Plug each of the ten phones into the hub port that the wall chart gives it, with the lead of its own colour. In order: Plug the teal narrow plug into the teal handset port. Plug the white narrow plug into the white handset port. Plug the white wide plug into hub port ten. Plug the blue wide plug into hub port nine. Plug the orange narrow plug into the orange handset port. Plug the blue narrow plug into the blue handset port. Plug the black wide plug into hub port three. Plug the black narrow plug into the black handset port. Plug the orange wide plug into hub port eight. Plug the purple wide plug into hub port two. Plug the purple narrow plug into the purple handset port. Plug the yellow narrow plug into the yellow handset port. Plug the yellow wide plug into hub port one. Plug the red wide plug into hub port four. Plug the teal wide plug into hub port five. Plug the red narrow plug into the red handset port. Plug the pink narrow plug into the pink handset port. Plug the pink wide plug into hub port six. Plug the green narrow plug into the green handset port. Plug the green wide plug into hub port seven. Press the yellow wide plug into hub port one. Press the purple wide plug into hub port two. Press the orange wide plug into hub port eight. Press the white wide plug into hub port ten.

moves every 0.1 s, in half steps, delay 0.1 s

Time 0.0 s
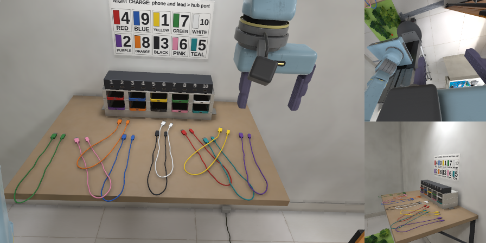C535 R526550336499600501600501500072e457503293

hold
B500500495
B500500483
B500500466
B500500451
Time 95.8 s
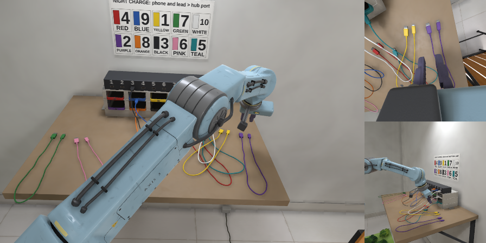C535 R563623434506591540598501483019e510563350

R540528475494504501500
R524516485
R509508495
hold
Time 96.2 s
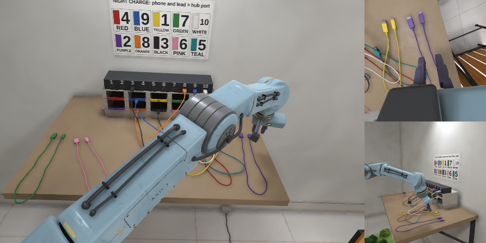C535 R572629428506593537598501480019e515570350

hold
hold
hold
R488500509508502499507
R475502516518504496500
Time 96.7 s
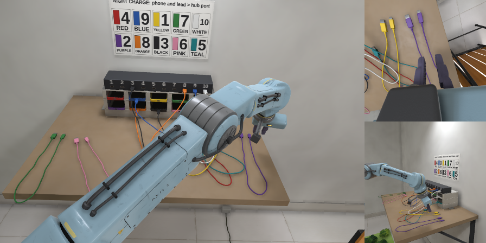C535 R572629428506593537598501480019e515570349

R462502524525504494500
R452502529530504493500
R459512534529506495500
R478530539518504496500
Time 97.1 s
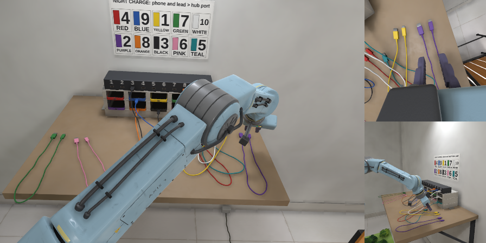C535 R565630433511585552597501477026e513560345

R496550545508502499500
R505558546
R510560543501500498500
R510560543
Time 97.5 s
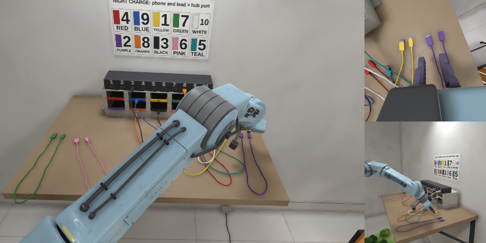C535 R563639442513580559597502475026e514568350

R509550537
R506534528
R503520515
R501510508
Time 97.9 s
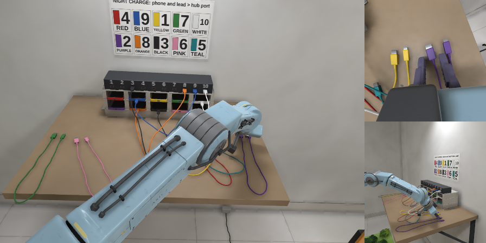C535 R565650450514580559597502475026e513584356

R502504504
hold
R500502500500500500474
hold
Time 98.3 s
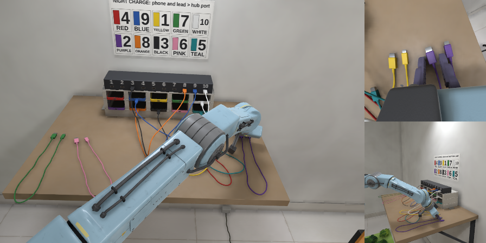C535 R565651451514580559597501475026e513587357

hold
hold
hold
hold
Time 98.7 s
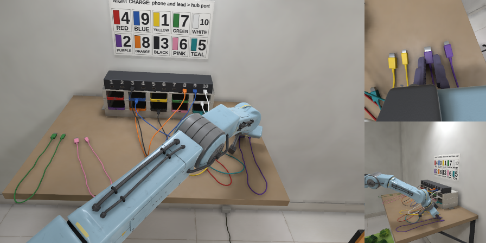C535 R565651451514580559597501475015e513587357

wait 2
R496488495
R492470484
R487444467
R483428454500498500500
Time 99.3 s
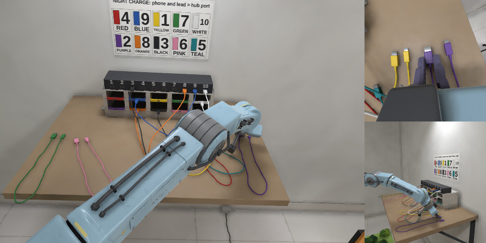C535 R564650451514580559597502475015e513582356

R480420444500496500500
R475420440499494502500
R472422438
R467426442500496500500
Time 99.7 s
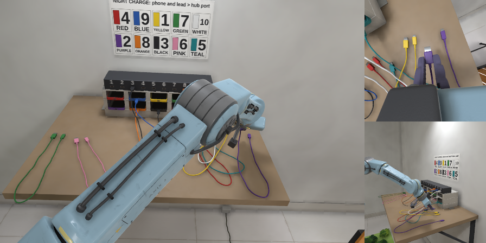C535 R559632438513579559597501477015e513559345

R452432448500494500500
R437438451500492500500
R423452459499494502500
R413462466499494502500
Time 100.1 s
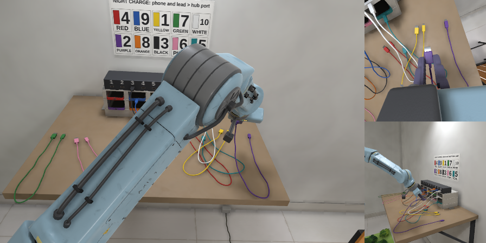C535 R551619428511579560598501480015e508540333

R409468470500494500500
R405468470500492500500
R407470474502492501500
R405472480500494503500
